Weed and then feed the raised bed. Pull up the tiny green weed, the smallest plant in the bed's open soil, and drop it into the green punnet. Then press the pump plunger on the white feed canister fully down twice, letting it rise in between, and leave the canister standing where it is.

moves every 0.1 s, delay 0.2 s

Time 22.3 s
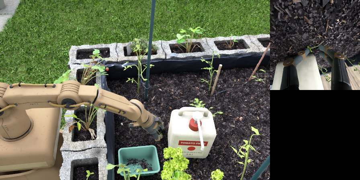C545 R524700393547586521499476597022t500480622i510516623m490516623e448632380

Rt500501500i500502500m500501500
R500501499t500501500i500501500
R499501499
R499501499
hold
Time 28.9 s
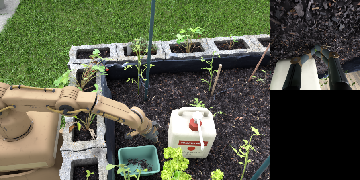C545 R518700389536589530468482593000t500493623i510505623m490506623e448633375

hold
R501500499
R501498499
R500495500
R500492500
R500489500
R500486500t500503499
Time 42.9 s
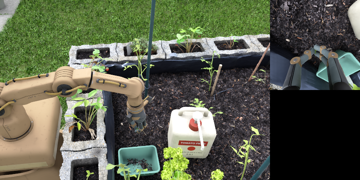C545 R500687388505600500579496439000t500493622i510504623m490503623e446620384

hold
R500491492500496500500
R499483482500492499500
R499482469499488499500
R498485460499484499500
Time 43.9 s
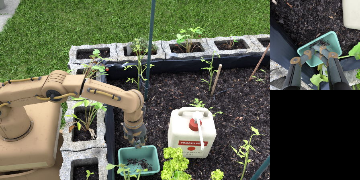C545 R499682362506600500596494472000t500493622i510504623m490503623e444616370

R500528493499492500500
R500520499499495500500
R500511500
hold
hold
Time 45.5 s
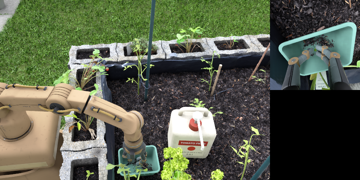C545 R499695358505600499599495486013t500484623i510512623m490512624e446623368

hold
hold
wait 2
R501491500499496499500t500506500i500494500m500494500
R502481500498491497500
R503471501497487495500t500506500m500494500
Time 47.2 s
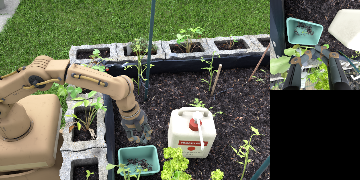C545 R505659360530595491586477546000t500495622i510505623m490504624e435599372

R511475504493484493500t500523485i500481490m500480489
R513477505493485493500t500516491i500487494m500486493
R514479505492485493500t500508496i500494498m500493497
R515482505492485492500t500498501i500502501m500501501
R516485505492485492500t500496502i500504502m500504502
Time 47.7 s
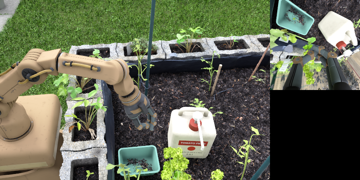C545 R511645362545589489565476572000t500502619i510499620m490497621e433597374

R517488506491485492500t500496501
R519491507491486491500
R521493508491486491500
R522495508491487491500t500498500
R523496507491488489500
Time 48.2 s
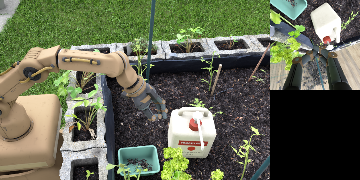C545 R521638366561579490538482590000t500499620i510502622m490500622e434598375

R524496506491488488500
R526497506491488488500t500498501m500502501
R529499506491489487500i500502501
R532501504492491485500t500497501m500503501
R533502503494493484500
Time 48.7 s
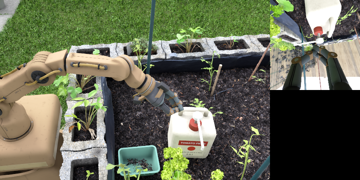C545 R535636370577563493514493599000t500499619i510502622m490500622e438603376

R528503501497496486500
R521503500498498489500i500503501
R512502499499499493500m500503501
R505501499
Rt500497500
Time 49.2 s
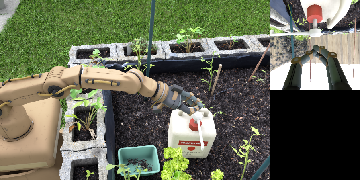C545 R549636371590543496504501600000t500499619i510502622m490500622e445616376

Rt500496500m500504501
hold
Ri500503501
hold
Rm500504502
R500501500
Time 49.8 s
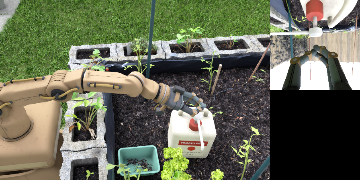C545 R549636371591542496504500600000t500497618i510504623m490501622e445617376

R500507500500500501500t500498501
R500514499t500502499i500497499m500498499
R500518499500500501500t500512494i500489495m500490495
R500519499t500520488i500482490m500482490
R500518500t500517491i500485492m500485492
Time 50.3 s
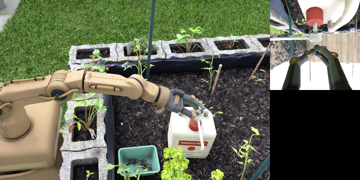C545 R549642371590543496504500600000t500497618i510503622m490503623e445617376

R500519499t500508496i500492496m500492496
R500515499t500501500i500498499m500499499
R500511499t500494503i500503502m500504502
hold
hold
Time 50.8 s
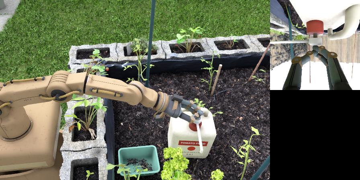C545 R549646371591541496504501600000t500500618i510501621m490502622e445618376

R501510499t500497501
Rt500497501
R501504499
R501496499i500503501
R501490499t500497501
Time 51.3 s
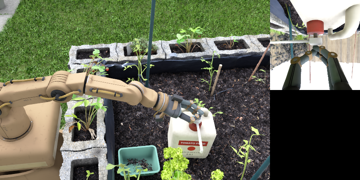C545 R549645371591542496504501600000t500498618i510501622m490503623e445618376

R501487499501500500500
R500489500i500503502m500500499
R500493500i500502501m500499500
R500498500
R500503499
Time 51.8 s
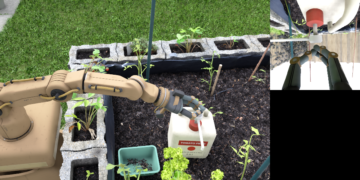C545 R549640371591542497504500600000t500497618i510504623m490503623e445617376

R500509499500500501500t500499501
R501514499
R501517500i500499500
R500519499t500500501
R500517499
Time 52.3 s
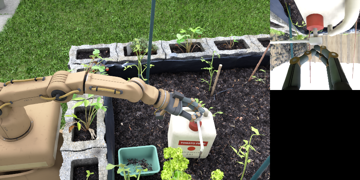C545 R550644371591542497504500600000t500496619i510504622m490502623e445618376

Rm500499499
hold
Ri500499500
hold
hold
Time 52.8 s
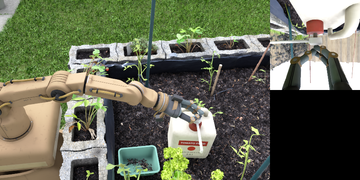C545 R549646371591541497504500600000t500496619i510504622m490502623e445618376

R501503499t500499501i500500501m500501500
R500495499t500487503i500511502m500512502
R500487499500500501500t500470504i500528503m500524503
R499482499t500467503i500533502m500534501
R492478500500500501500t500471500i500531501m500526500
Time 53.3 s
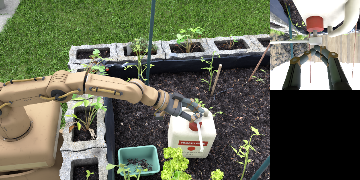C545 R549642371591542497504500600009t500486622i510508623m490511625e445617376

R482477500500501503500i500521498m500520498
R472478501500500508500i500511498
R466479501501500512500t500497499i500505498
R463481501501500514500i500501499
R464484501501500515500m500501499
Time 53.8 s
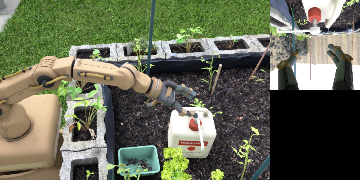C545 R538631372586551496504500600068t500458622i510541623m490540624e436601376

R470487500500500514500t500501500
R477490500500500511500
R484494500501500508500
R490497500501500505500
R495499500500500503500
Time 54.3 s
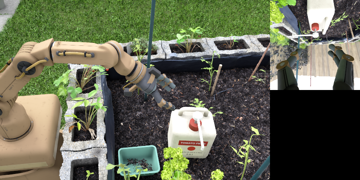C545 R523624372573568497504500600067t500459622i510540623m490540623e429593376

hold
hold
R501500499
hold
hold
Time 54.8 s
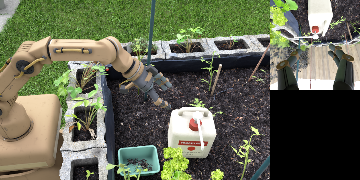C545 R522624373571570497504500600067t500459622i510540623m490540623e429593377

hold
hold
hold
R501501498
hold
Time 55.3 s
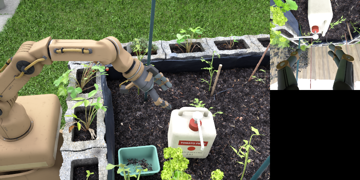C545 R522624373571570497504500600067t500459622i510540623m490540623e429593377

R500500499
hold
hold
hold
hold
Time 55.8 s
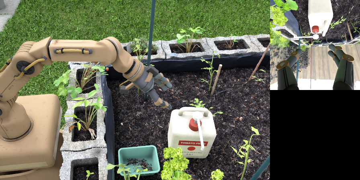C545 R522624372571570497504500600067t500459622i510540623m490540623e429593376

hold
hold
hold
hold
hold
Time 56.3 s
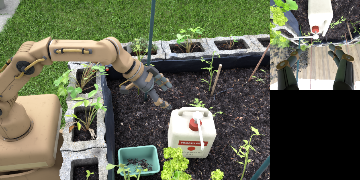C545 R522624372571570497504500600067t500459622i510540623m490540623e429593376

hold
hold
hold
hold
hold
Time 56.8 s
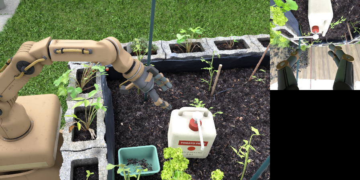C545 R522624372571570497504500600067t500459622i510540623m490540623e429593376

hold
hold
hold
hold
hold
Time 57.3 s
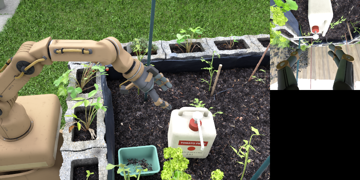C545 R522624372571570497504500600067t500459622i510540623m490540623e429593376

done
